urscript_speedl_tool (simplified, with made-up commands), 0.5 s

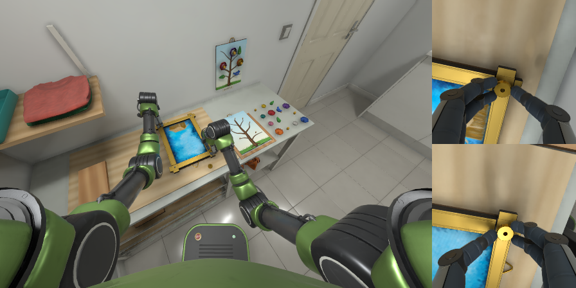R -29 681 434, 3 100 -3, 68 -4 -73, 19, tips 0 -18 145, 12 18 146, -12 18 147. L -364 682 629, 2 100 -4, -55 4 84, 19, tips 0 18 145, 12 -18 147, -12 -17 146. Base. Head 0 55. Camera 1538, 0 82 57, 100 0 0

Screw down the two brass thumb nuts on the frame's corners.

right: speedl(in_tool([-0.003, 0.004, -0.002, -0.01, 0.08, -2.10]), a=5)
right: rq_move(224)
right: set_thumb([0.000, 0.009, -0.003])
right: set_index([0.000, -0.005, -0.001])
right: set_middle([0.000, -0.003, -0.001])
left: speedl(in_tool([0.002, -0.003, -0.002, 0.02, -0.06, -2.09]), a=5)
left: rq_move(229)
left: set_thumb([0.000, -0.010, -0.003])
left: set_index([0.000, 0.008, -0.003])
left: set_middle([0.000, 0.007, -0.001])
set_base([0.000, 0.000, 0.000])
set_head([0.00, 0.00])
